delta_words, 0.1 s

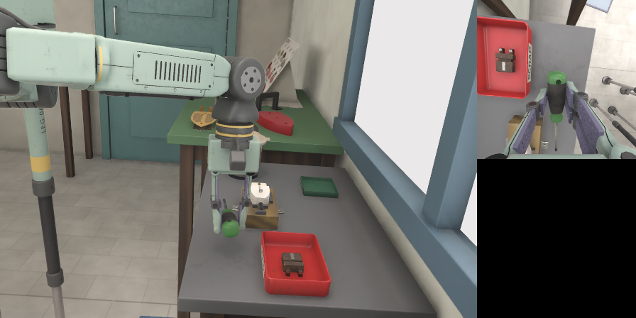R 7 352 644, 1 99 -10, -100 0 -9, 29. Base. Camera 1123, 2 35 94, 100 -6 0

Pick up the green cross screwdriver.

R right 16 up 26 near 27 tipnear 9 cw 3 tipright 1 close 5 B500500500
